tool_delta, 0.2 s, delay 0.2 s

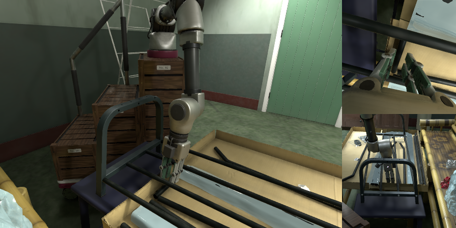R 2 453 563, -17 98 -9, 79 8 -61, 27. Camera 506, 1 36 93, 100 -2 0

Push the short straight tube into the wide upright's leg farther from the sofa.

R499498509506509497500
